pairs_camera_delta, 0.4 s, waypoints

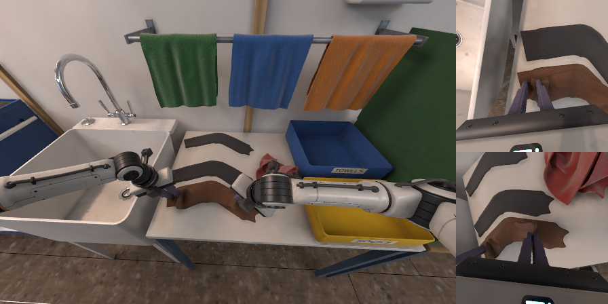R 39 169 552, -23 34 91, 76 64 -5, 5. L -222 172 615, 15 52 84, 94 -34 4, 23. Base. Head 0 45. Camera 1359, 0 -71 -71

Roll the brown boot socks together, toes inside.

R: position x=+0 y=+0 z=+0 grip=+2 | L: position x=+3 y=+0 z=+1 rotation rx=+0.1 ry=+0.0 rz=+0.0 grip=-6 | base forward=+0 left=+0 turn_left=+0.0 | head pan=+0.1 tilt=+0.0
